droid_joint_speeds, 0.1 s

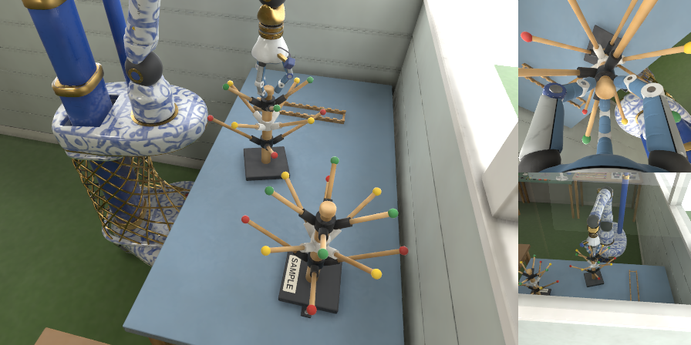R joints 12 10 -8 94 1 77 156, 454 -136 291, 0 0 -100, -100 -6 1, 31, tips 0 -23 146, 22 12 147, -19 12 147. Torso joints 457. Base. Camera 487 -980 819, -5 70 -71, 100 8 1

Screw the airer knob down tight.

[0.62, -0.01, 0.70, 0.01, -0.13, -0.02, -1.48, 0.75, 0.000, 0.000, 0.000, 0.000, 0.000, 0.000, 0.000, 0.000, 0.000, 0.000, 0.000, 0.000, 0.00]
